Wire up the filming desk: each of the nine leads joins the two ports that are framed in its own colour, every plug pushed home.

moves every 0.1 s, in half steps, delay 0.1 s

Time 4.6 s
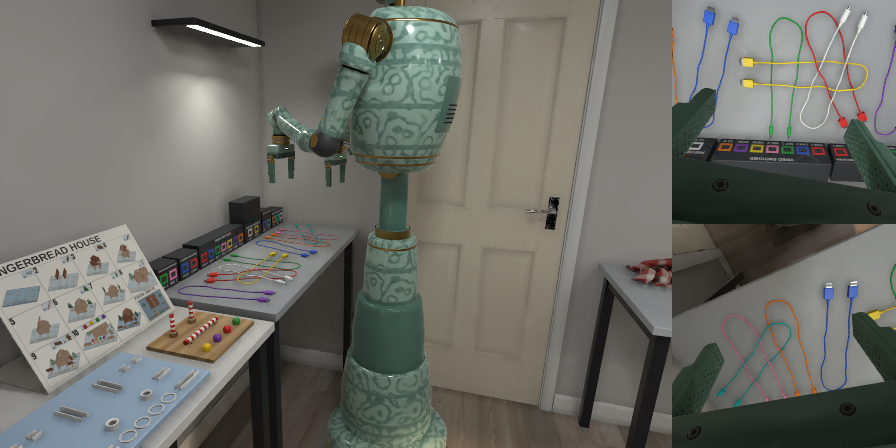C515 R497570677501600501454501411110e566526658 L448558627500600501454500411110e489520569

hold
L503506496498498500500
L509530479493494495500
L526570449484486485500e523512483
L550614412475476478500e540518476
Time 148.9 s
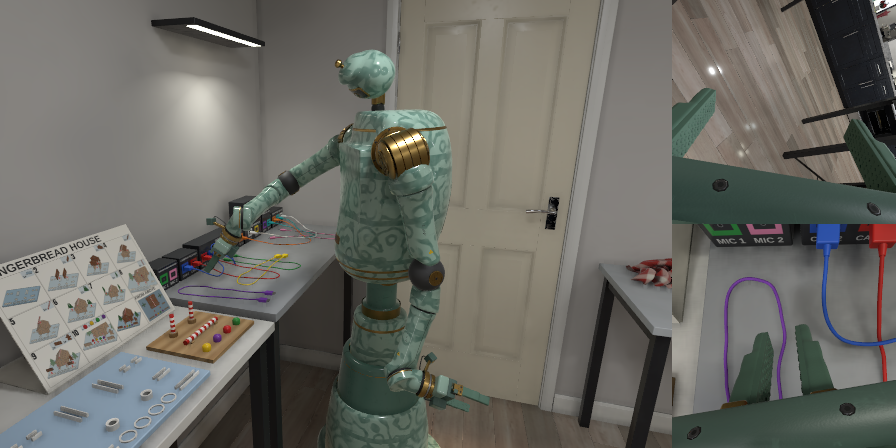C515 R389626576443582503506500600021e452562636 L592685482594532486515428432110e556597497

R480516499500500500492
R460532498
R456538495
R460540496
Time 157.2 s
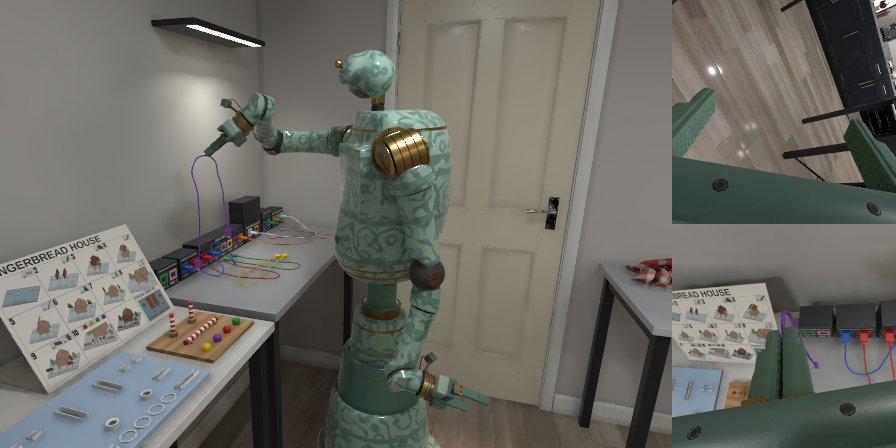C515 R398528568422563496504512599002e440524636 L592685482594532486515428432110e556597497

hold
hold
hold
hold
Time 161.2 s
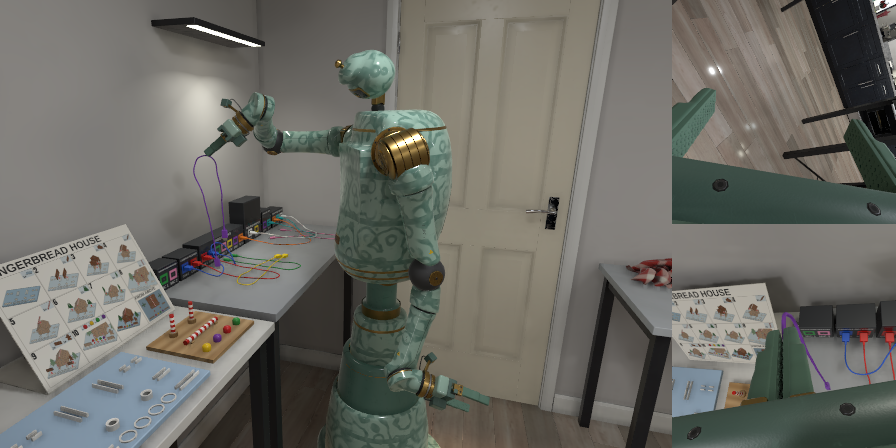C515 R398528568422563496504512599002e440524636 L592685482594532486515428432110e556597497

hold
hold
hold
hold
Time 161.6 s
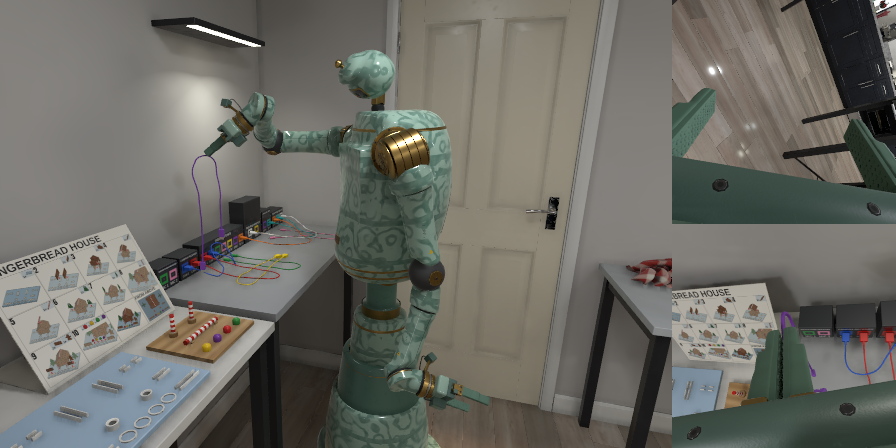C515 R398528568422563496504512599002e440524636 L592685482594532486515428432110e556597497

hold
hold
hold
hold
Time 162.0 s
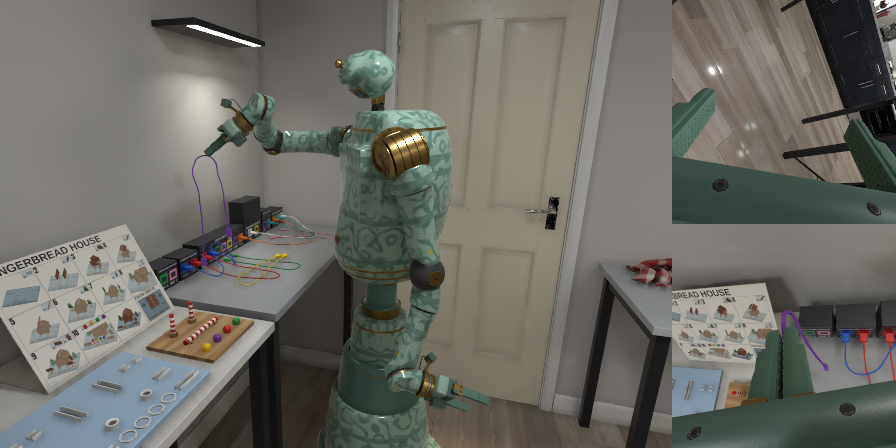C515 R398528568422563496504512599002e440524636 L592685482594532486515428432110e556597497

hold
hold
hold
hold
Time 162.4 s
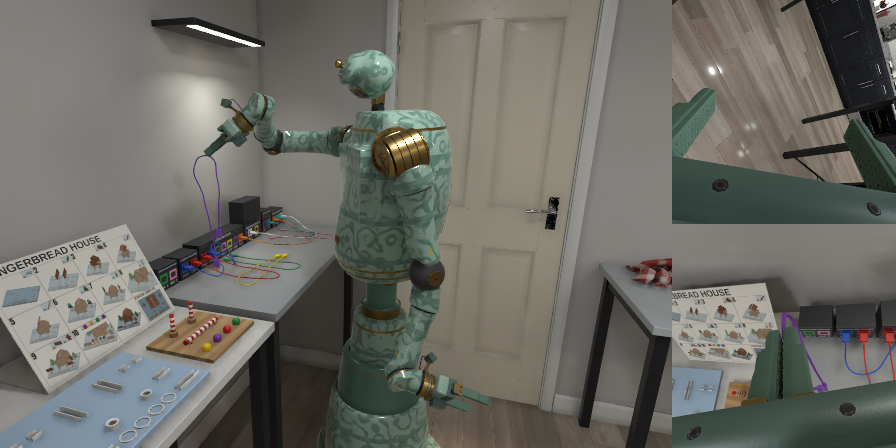C515 R398528568422563496504512599002e440524636 L592685482594532486515428432110e556597497

hold
hold
hold
hold
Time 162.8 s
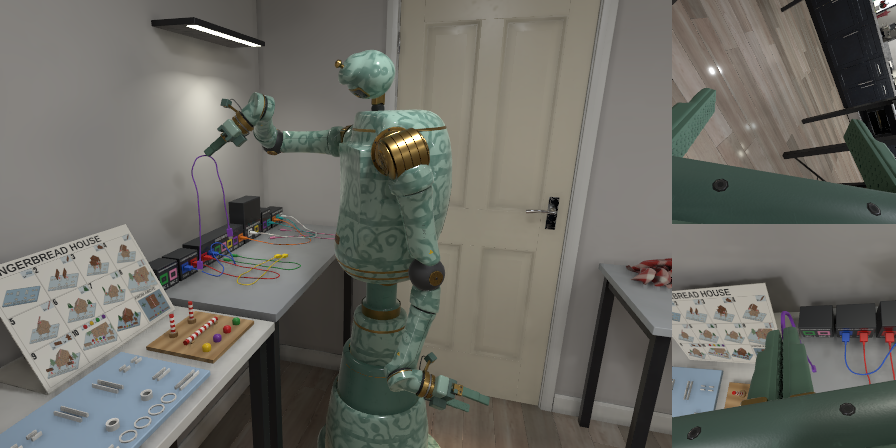C515 R398528568422563496504512599002e440524636 L592685482594532486515428432110e556597497

hold
hold
hold
hold
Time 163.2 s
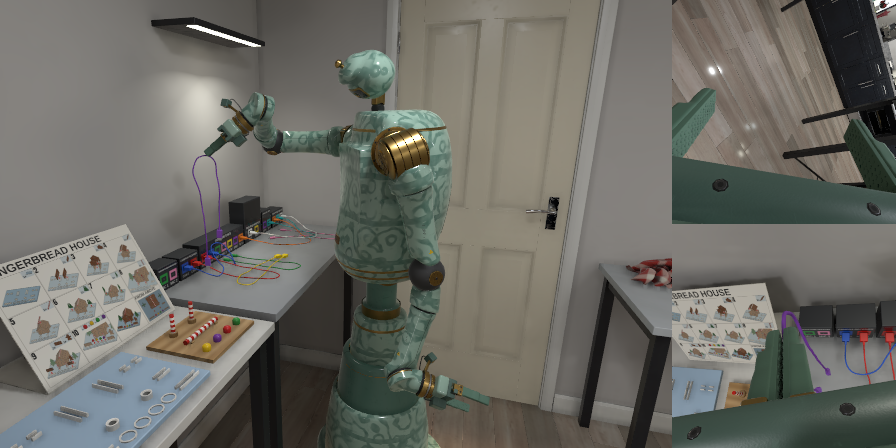C515 R398528568422563496504512599002e440524636 L592685482594532486515428432110e556597497

hold
hold
hold
hold
